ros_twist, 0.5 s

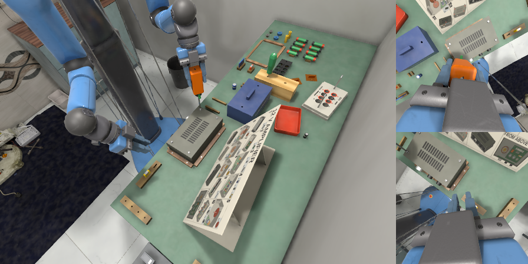R 380 -259 170, 36 39 -85, 72 -69 -2, 19. L 396 34 247, 29 -24 -93, -63 -78 0, 46. Base. Camera 782 -399 780, -39 39 -83, 80 59 -9

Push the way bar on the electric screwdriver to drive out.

right_twist: {linear: {x: 0.000, y: 0.000, z: 0.000}, angular: {x: 0.00, y: 0.00, z: 0.00}}
right_gripper: {position: 0.019}
left_twist: {linear: {x: -0.001, y: 0.000, z: 0.015}, angular: {x: 0.00, y: 0.00, z: 0.00}}
left_gripper: {position: 0.036}
cmd_vel: {linear: {x: 0.000, y: 0.000}, angular: {z: 0.000}}
